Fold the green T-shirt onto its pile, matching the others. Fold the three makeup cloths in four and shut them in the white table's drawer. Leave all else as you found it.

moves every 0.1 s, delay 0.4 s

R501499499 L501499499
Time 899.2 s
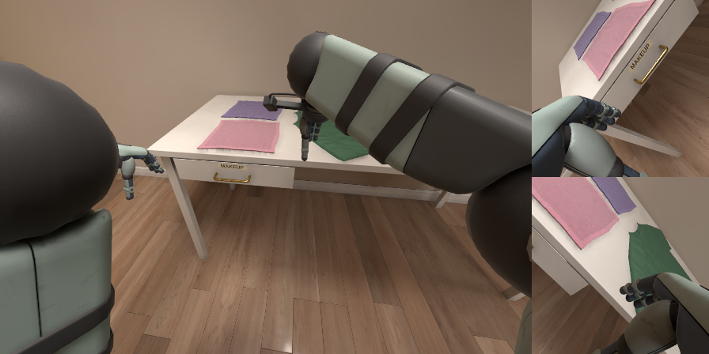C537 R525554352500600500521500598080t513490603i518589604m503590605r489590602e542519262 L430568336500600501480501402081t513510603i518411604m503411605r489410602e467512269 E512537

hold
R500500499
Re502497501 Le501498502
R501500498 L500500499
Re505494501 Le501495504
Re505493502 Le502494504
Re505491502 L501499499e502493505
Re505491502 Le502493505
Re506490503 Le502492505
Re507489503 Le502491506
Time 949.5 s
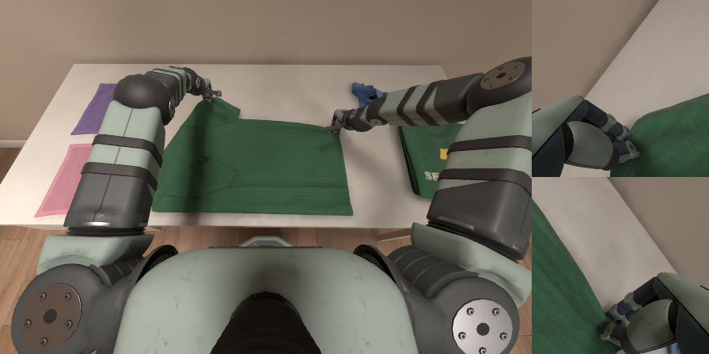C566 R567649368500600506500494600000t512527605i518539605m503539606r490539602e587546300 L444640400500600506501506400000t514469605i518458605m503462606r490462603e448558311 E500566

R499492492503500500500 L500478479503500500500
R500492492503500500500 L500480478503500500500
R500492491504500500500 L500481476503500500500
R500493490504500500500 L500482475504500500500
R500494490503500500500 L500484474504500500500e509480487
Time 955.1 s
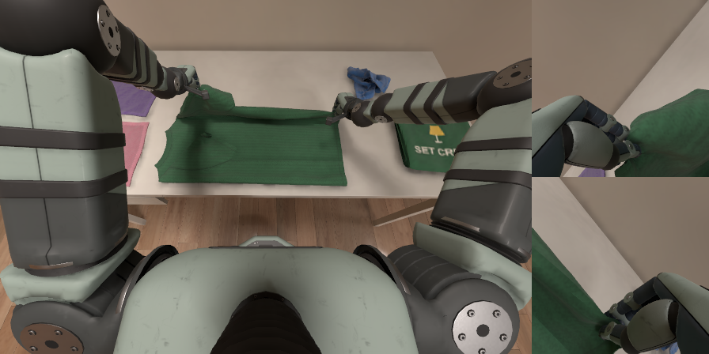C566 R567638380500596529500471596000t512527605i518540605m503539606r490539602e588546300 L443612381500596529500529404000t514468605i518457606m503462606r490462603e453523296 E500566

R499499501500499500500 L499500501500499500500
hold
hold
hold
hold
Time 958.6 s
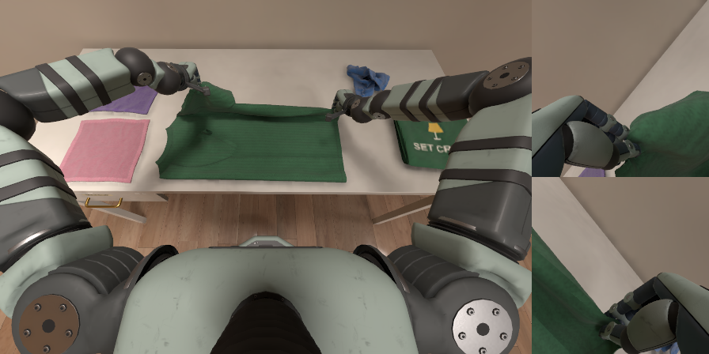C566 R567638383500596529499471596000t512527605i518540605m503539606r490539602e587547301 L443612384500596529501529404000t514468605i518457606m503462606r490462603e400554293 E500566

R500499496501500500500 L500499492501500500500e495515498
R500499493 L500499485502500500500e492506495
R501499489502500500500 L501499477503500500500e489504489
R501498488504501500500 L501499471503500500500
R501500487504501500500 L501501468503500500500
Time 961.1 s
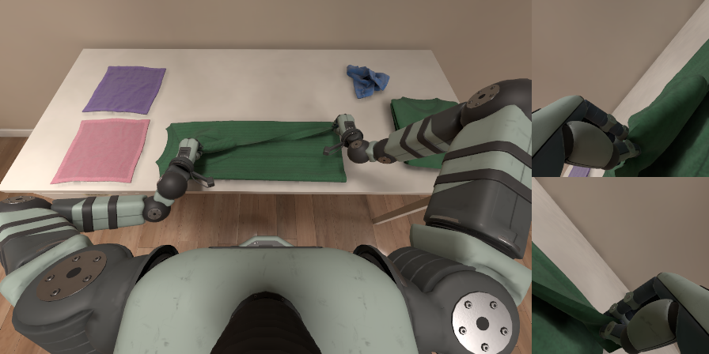C566 R567647367500585553500447585000t512528604i518541605m503540606r490539602e590557302 L444641336500585553500553415000t514468605i518457606m503461606r490462603e384594266 E500566

hold
hold
hold
Li497524487
hold
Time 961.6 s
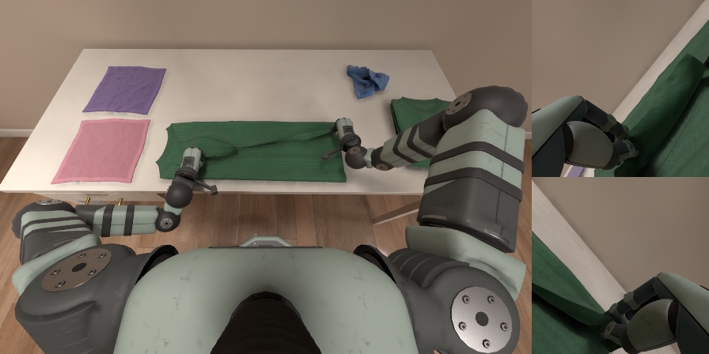C566 R567648366500583556500444583000t512528604i519541605m503540606r490539602e589560303 L444647335500583556500556417000t514467605i518457606m503461606r490462603e386599267 E500566

hold
hold
hold
hold
L501499499
hold
hold
L500499499
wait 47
L500499502
R500500500 L500499505
R500500501 L500499509
L499500511
R500499500 L499500512
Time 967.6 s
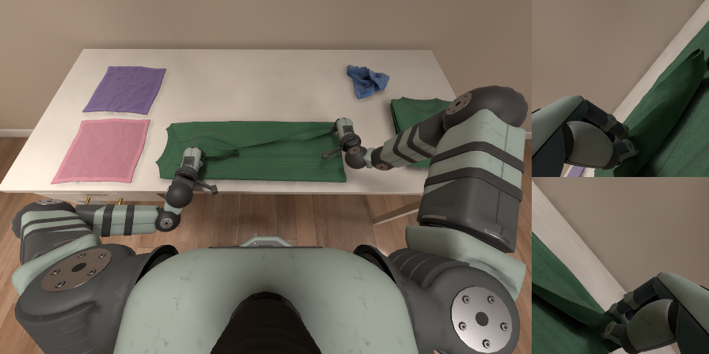C566 R567648366500583556500444583000t512528604i519541605m503540606r490539602e589560303 L444647336500583556500556417000t514467605i519456606m503461606r490462603e386599267 E500566

R500500501 L499501512
L500501509
R501500500 L500501506
hold
L500499500
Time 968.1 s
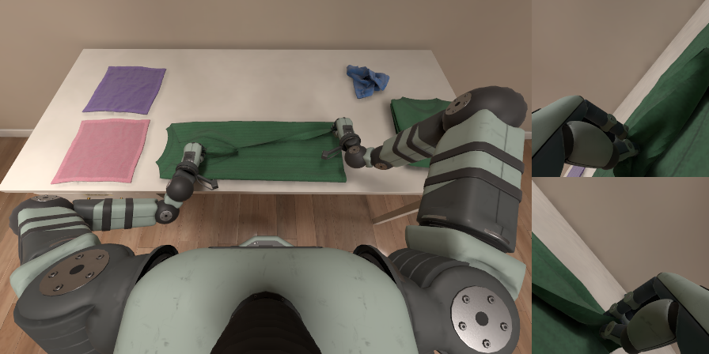C566 R567648367500583556500444583000t512528604i519541605m503540606r490539602e589560303 L443647342500583556500556417000t514467605i519456606m503461606r490462603e386596269 E500566

hold
hold
hold
hold
hold
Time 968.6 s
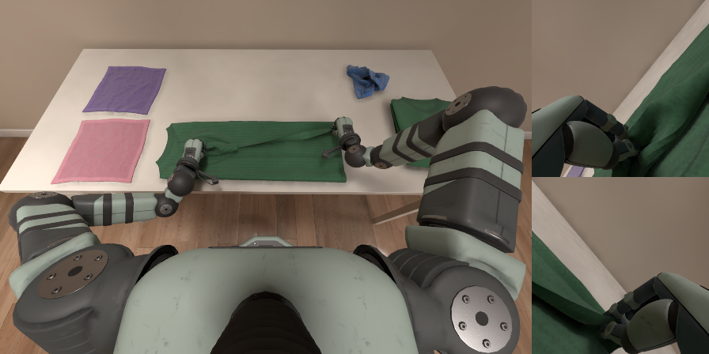C566 R567649367500583556500444583000t512528604i519541605m503540606r490539602e589560303 L443647344500583556500556417000t514466605i519456606m503461606r490462603e386596270 E500566

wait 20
L501493500
L500486501499500500500
L499478504498500500500
L499473508498500500500
L500471511497500500500
L500472513497500500500e492479496
L500474515497500500500
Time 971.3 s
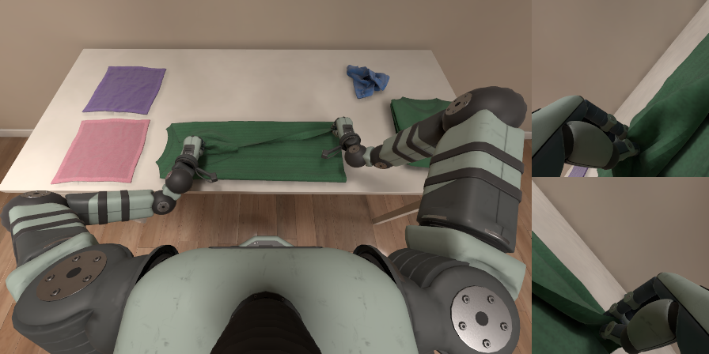C566 R567649367500583556500444583000t512528604i519541605m503540606r490539602e589560303 L443642345500584555500555416000t514466605i519456606m503461606r490462603e385592270 E500566

L500477517496501500500
L498479520496500500500
L498480522496500500500
L499482523496500500500
L500485524495500500500
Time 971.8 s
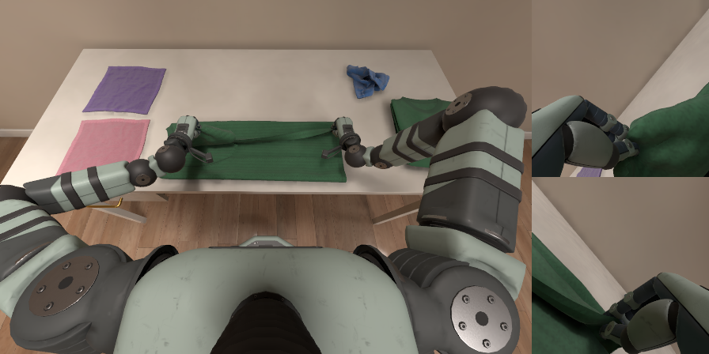C566 R567648367500583556500444583000t512528604i519541605m503540606r490539602e589560303 L443627354500587550500550413000t514466605i519456606m503461606r490462603e381581269 E500566

L500487526495500500500
L500488527495500501500e515498522
L500489528495500501500e516499522
Re503501498 L500493528496500500500e517497520
L500495528497500500500
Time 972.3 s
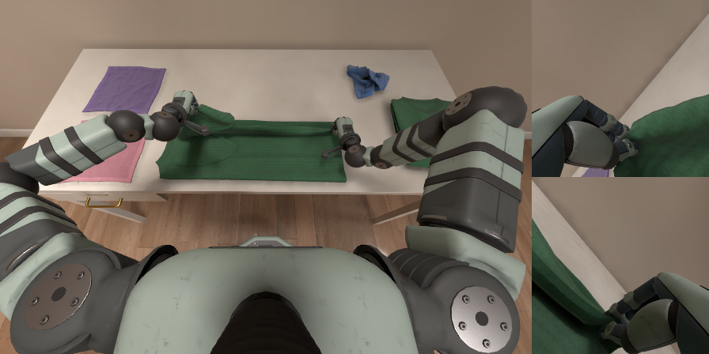C566 R567649367500583556500444583000t512528604i519541605m503540606r490539602e589560303 L442618367500590543501543410000t514466605i519456606m503461606r490462603e386575279 E500566

L500497529497500500500
L500499529498500500500
L500500528499500500500
L500499523499500500500
L500499515
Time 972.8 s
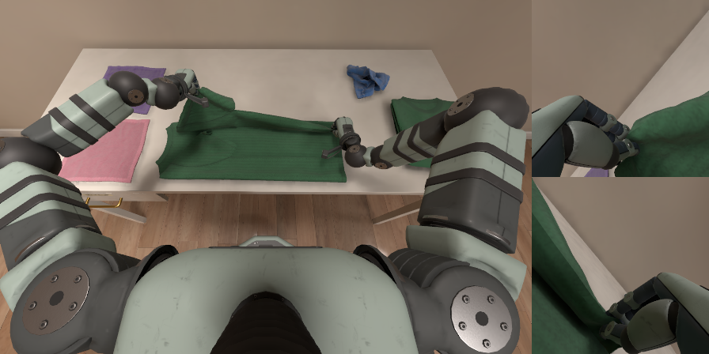C566 R567648367500583556500444583000t512528604i519541605m503540606r490539602e589560302 L442614384500593536500536407000t514466605i519456606m503461606r490462603e395573290 E500566

L500500507
hold
hold
hold
hold
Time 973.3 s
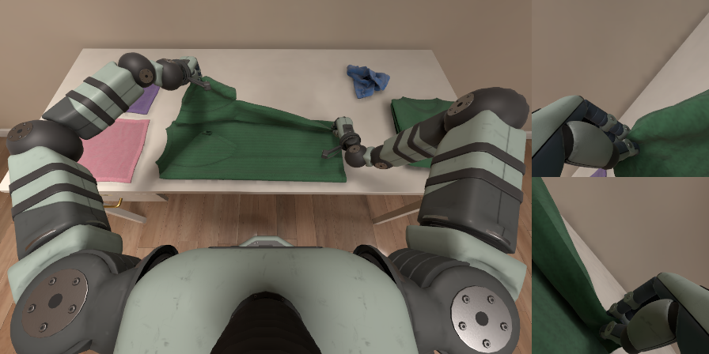C566 R567648367500583556500444583000t512528604i519541605m503540606r490539602e589560302 L442615394500594534500534406000t514466605i519456606m503461606r490462603e402572296 E500566

L500499499
hold
hold
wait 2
L500500493
L500502486
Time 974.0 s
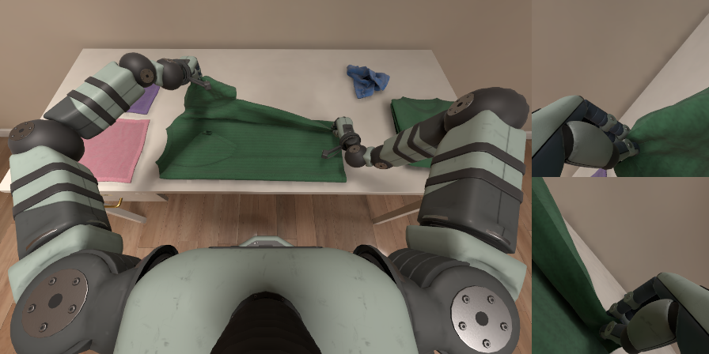C566 R567648367500583556500444583000t512528604i519541605m503540606r490539602e589560302 L442615395500594535500535406000t514466605i519456606m503461606r490462603e402572296 E500566

L500504478501500500500e488506490
L500506473502500500500e485509486
L500508471502500500500
L500508472502500500500
L500511473502500500500
L500512474502500500500
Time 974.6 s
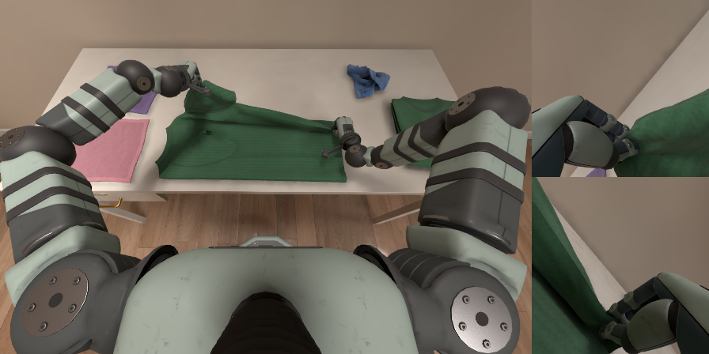C566 R567648367500583556500444583000t512528604i519541605m503540606r490539602e589560302 L442616386500593536500536407000t514466605i519456606m503461606r490462603e396574291 E500566

L500513474502500500500
L500513474502500500500
L500514475502500500500
L501515476502500500500
L501517476502500500500
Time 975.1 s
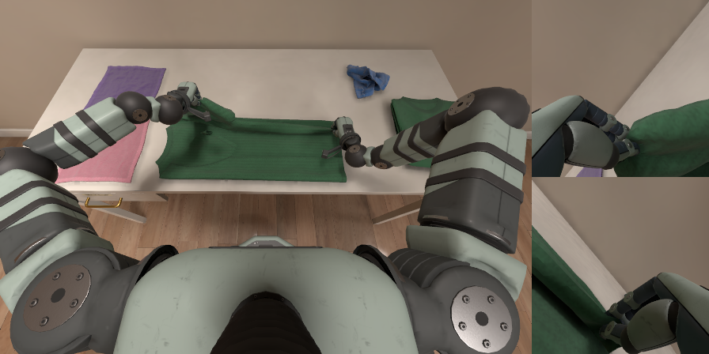C566 R567648367500583556500444583000t512528604i519541605m503540606r490539602e589560302 L442623372500592540500540408000t514466605i519456606m503461606r490462603e389576282 E500566

L501517477502500500500e494510487
L500518478502500500500e495513487
L500518478502500500500
L501519479502500500500
L501519481502500500500
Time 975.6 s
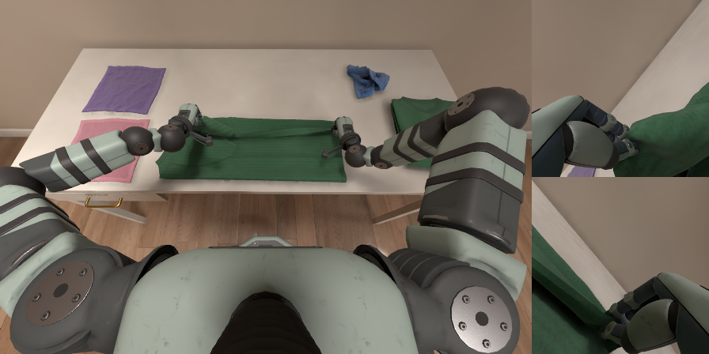C566 R567648367500583556500444583000t512528604i519541605m503540606r490539602e589560302 L442632360500590543500543410000t514466605i519456606m503461606r490462603e384580274 E500566

L500517486502500500500
L500512491
L500506495501500500500
hold
hold
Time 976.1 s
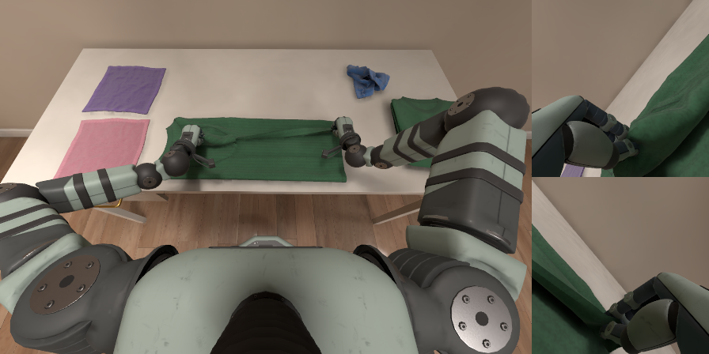C566 R567648367500583556500444583000t512528604i519541605m503540606r490539602e589560302 L442642350500589546500546411000t514466605i519456606m503461606r490462603e383586270 E500566

hold
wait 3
L501501495
L500503491
L500504489
L500504490
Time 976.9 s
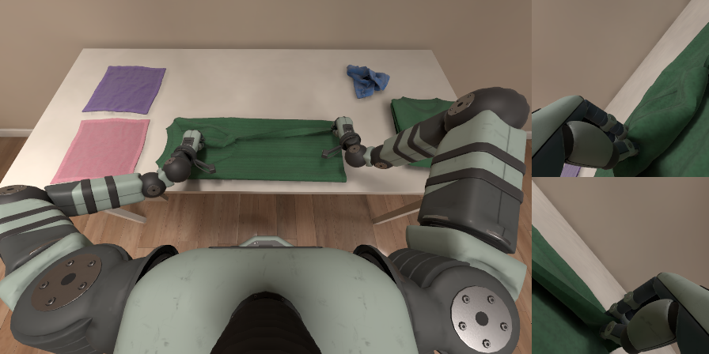C566 R567648367500583556500444583000t512528604i519541605m503540606r490539602e589560302 L442644349500589547500547411000t514466605i519456606m503461606r490462603e383587270 E500566

hold
L501500497
hold
hold
hold
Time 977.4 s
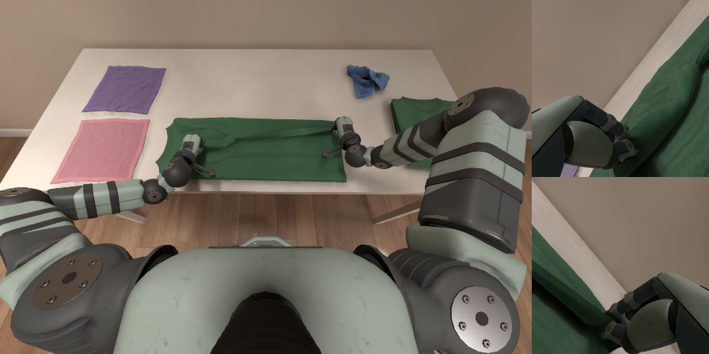C566 R567648367500583556500444583000t512528604i519541605m503540606r490539602e589560303 L442646345500589546500546411000t514466605i519456606m503461606r490462603e383589269 E500566

hold
R500499498499500500500t506538479i496477487m501488492r499500500 Lt504464478i497524488m502511493r500499500
R500498498498500500500t503524489i498491495m500500497r498509502 Lt502478489i498510495m501499497r498490502
R500497498498500500500t501497499i500515501m499520500r498524502 L501499498499500500500t499507499i499487500m500479501r498475502
R500497498498500500500t500478500i500531501m500530500r499533500 Lt499527500i500472500m500471500r498469501
R500497498498500500500t501472500i499528500m501526499r499527499 L500498498499500500500t499533500i500476499m501470499r500474498
R500497498498500500500i499523499m501515499r502514498 L500498498499500500500t499526500i500479498m501482498r502486498
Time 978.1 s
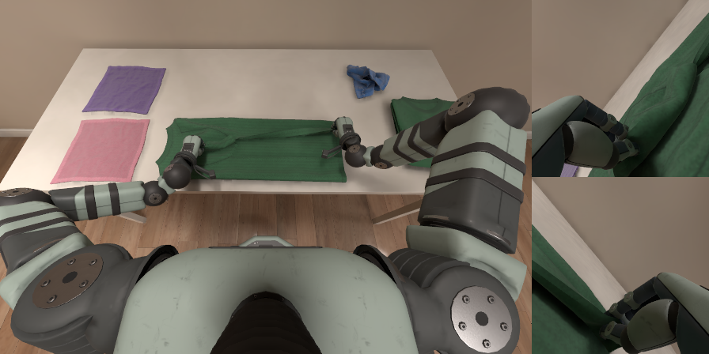C566 R567648367500583555500445583000t512528604i518541605m504540606r489539602e590559302 L442646345500589547500547411000t514466605i518456606m503461606r490461603e383589269 E500566

R500497497497500500500t500490500i500509499m500508499r502506498 L500499498499500500500t500511499i500492499m500491499r502493498
Rt500498500i500503499 L500499498499500500500t500502500
R501499498499500500500
Rt500501500
R500499499
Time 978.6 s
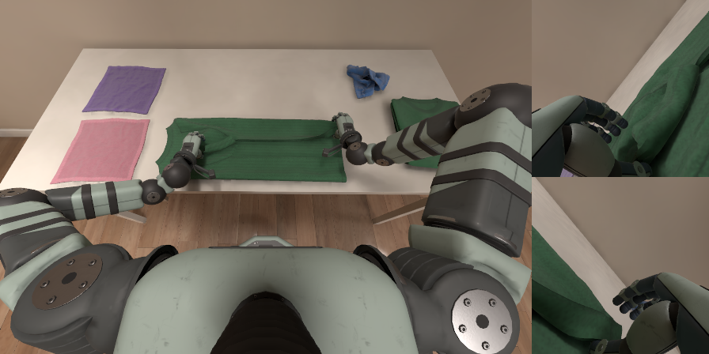C566 R567647366500586552500448586053t513505604i517573606m504570605r488573603e591556301 L442646344500589545500545411054t513495604i518428605m504428605r489428603e383588269 E500566

hold
hold
hold
hold
hold
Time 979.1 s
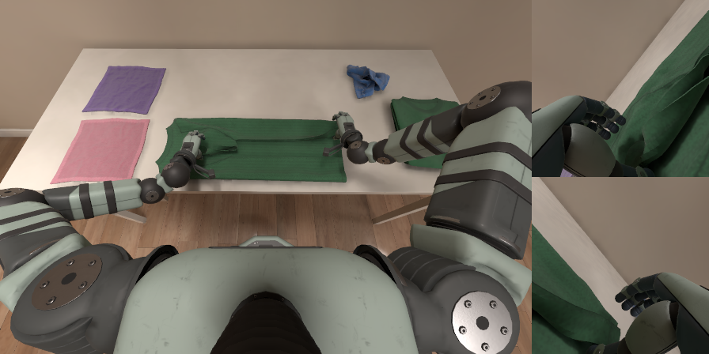C566 R567647366500587550500450587056t513505604i517573605m503573605r490574602e592556300 L442645344500590544500544410056t513495605i518426605m503426605r489426602e383587269 E500566

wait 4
R501499496497500500500 L501500494497500500500
R501498491493500500500 L502499489494500500500
R501495485490500500500 L502495485491500499500
R500493481487500500500 L501494482489500499500
R499492482486500500500 L499493483489500500500
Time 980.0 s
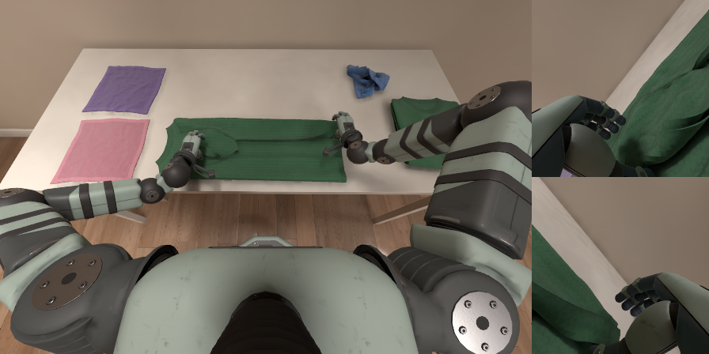C566 R567647366500587549500451587056t513505604i517573605m503573605r490574602e592555300 L442646344500590543500543410056t513495605i518426605m503426605r489426602e382587268 E500566

R498492484487500500500 L498493486489500501500e501482510
R497489485488500500500 L496491489489500500500e504479515
R496484485487500500500 L493486491487500500500
R495479484486500500500 L489482490487500501500
R493477484487500500500 L488480491488500501500
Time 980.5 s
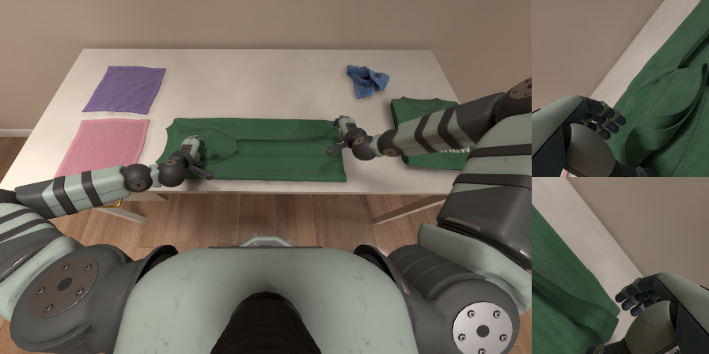C566 R567644358500595530500470595056t513505604i517573605m503573605r490574602e595544295 L443643336501596527500527404056t513495605i518426606m503426605r489426602e380578268 E500566

R494480486489500500500 L490482493490499501500
R496484490492500499500e495486494 L493486495492499501500
R498490494495500499500e498492496 L496491497495500500500
R499496497e498497499
Re498499501
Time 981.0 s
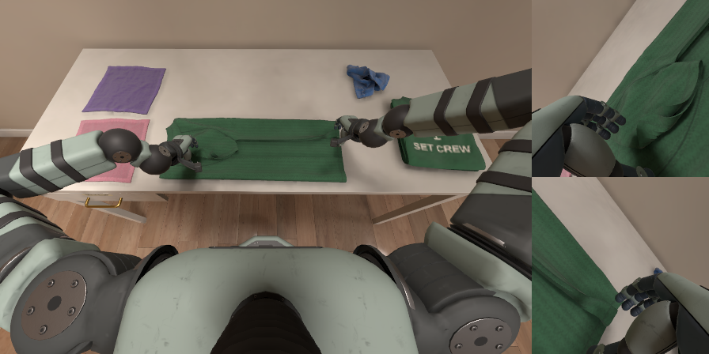C566 R564635349500600506500494600056t513505604i517573605m503573605r490574602e592530289 L438634331501600506500506400056t513495605i518426606m503426605r490426602e381568272 E500566

hold
hold
hold
hold
R502500499
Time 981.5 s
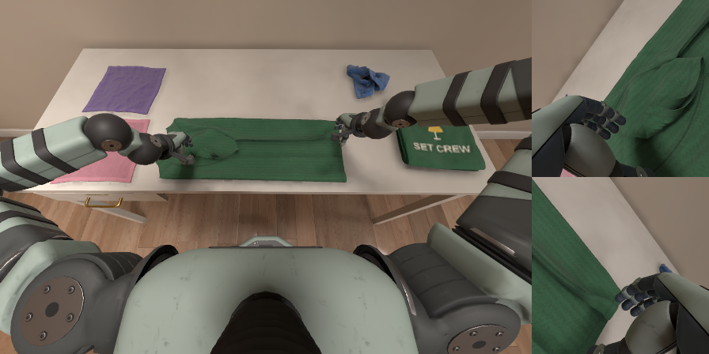C566 R563632346500600500500500600056t513505604i517573605m503573605r490574602e591528288 L437632330500600500500500400056t513495605i518426606m503426605r490426602e381567272 E500566

hold
hold
hold
L500499499 B500502498
B499510493
B498520484
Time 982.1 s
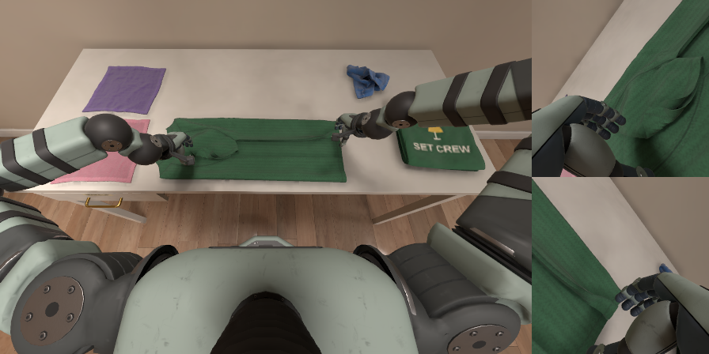C566 R563632346501600500500500600056t513505604i517573605m503573605r490574602e592528288 L437632330500600500500500400056t513495605i518426606m503426605r490426602e381567272 E500566

R497498499500500500500 L497500498500500500500 B498531476
L496500498 B498540469
B497548463
B497554459
B497558455
B497560453
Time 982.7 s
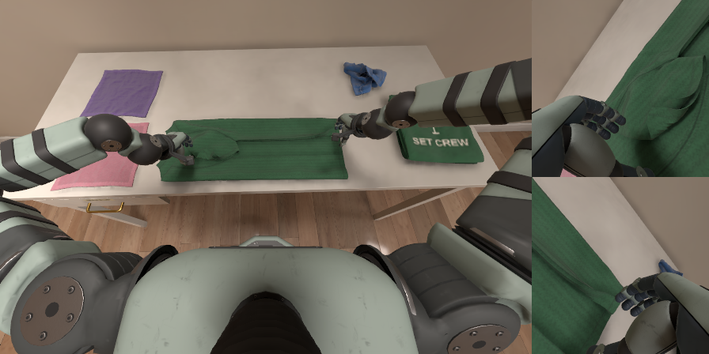C566 R562632347500600500500500600056t513505604i517573605m503573605r490574602e588528286 L436631330500600500500500400056t513495605i518426606m503426605r490426602e378567273 E500566

B497563451
B497562451
B497559454
R500500499 B497555458
B498549462
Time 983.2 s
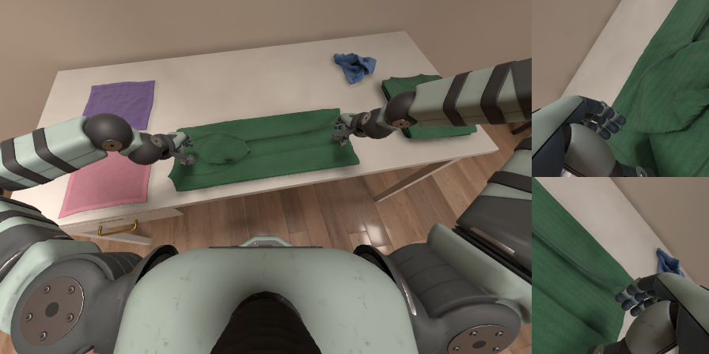C566 R563632347500600500500500600056t513505604i517573605m503573605r490574602e589528286 L437631330500600500500500400056t513495605i518426606m503426605r490426602e379567274 E500566

B498541468
B498532475
R503500499 B498521483
B499511491
hold
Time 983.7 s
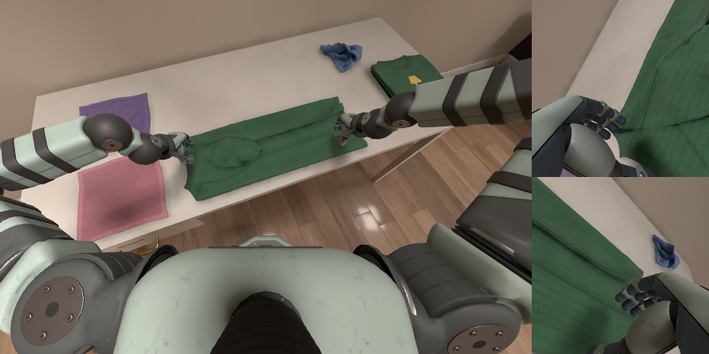C566 R563632347500600500500500600056t513505604i517573605m503573605r490574602e591528287 L437632330500600500500500400056t513495605i518426606m503426605r490426602e381567274 E500566

hold
hold
hold
hold
R492499495500497500500t500503500i500498500m500499500r500498500 L499500501500502500500r500502500
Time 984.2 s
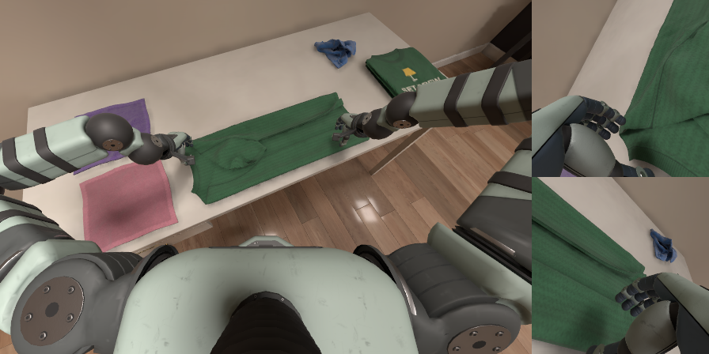C566 R564632347500600500500500600056t513505604i517573605m503573605r490574602e592528288 L437632330500600500500500400056t513495605i518426606m503426605r490426602e382567272 E500566

R483499491500493500500t500508500i500495500m500498500 L499500504500504500500t500492500i500503500m500502500
R473500487500488500500t500502500i500498500m500499500 L498500506500507500500t500499500i500501500r500501500
R466500483500484500500m500499500 L497501508500509500500t500495500i500502500r500501500
R463500481500483500500 L497501509501510500500t500502500
R462500482500483500500 L497501509501510500500
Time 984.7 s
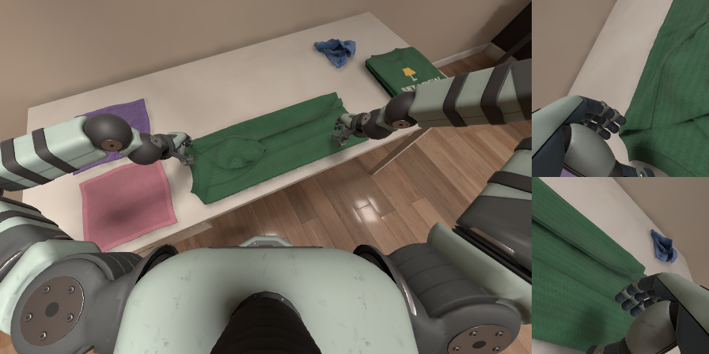C566 R561632345500600500497500600054t513506604i517573605m503573605r490574602e591528288 L437632330500600500498500400056t513495605i518426606m503426605r490427602e381567271 E500566

R462500482500483500500 L497502508500510499500
R463500482500482501500 L497502508500510499500
R464500482500482501500 L497502508500510500500
R465501482500482500500 L498502508500510500500
R466501484500483500500 L498502507500510500500
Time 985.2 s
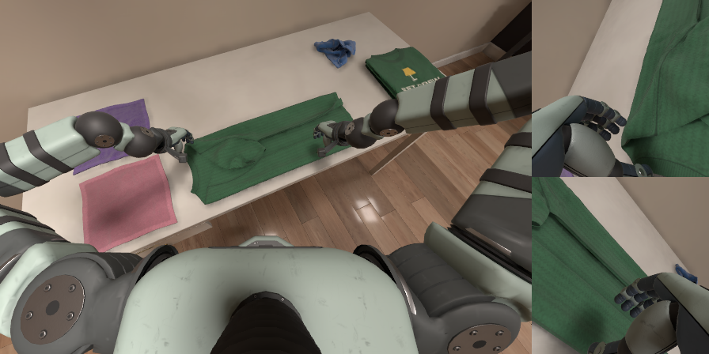C566 R542632337501600500467500595051t513508604i517571605m503572605r490573602e585527291 L435633335500600500481500402052t513492605i518428606m503428605r490428602e379568267 E500566

R466501484500483501500e488506509 L498502507500510500500
R468501484500482501500 L498502507500510500500
R469501484500482500500 L499501506500510500500
R470501485500482500500 L499501505501510500500
R470501485500482500500 L498502505501510500500
